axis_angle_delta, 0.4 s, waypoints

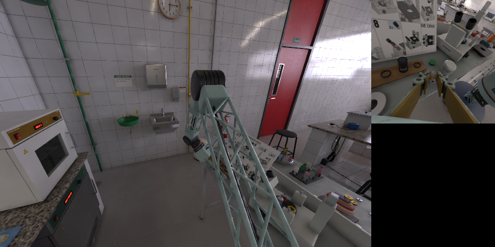R 630 -285 61, -54 -51 -67, -79 59 18, 23. Base. Camera 68 180 713, 88 -30 -37, -32 -95 0

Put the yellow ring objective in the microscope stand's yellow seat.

position: 0.6 -0.6 0.6; rotation: 0.97 -0.24 -0.09 26.5; gripper: 1.4
base: 0.0 0.0 0.0
